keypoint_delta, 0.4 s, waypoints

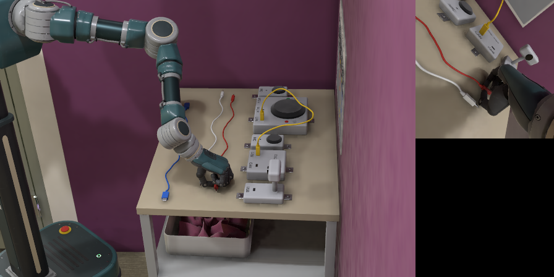R -47 1185 1589, 1 100 -7, 100 0 5, 1, tips 18 35 106, 19 57 106, 6 44 70, -10 40 62, -21 39 56. Base. Camera 1981, -3 54 84, 100 6 0

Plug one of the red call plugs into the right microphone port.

R499497501506499501497499501t502512494i502490495m500500495r500500497l500500497 B500500500
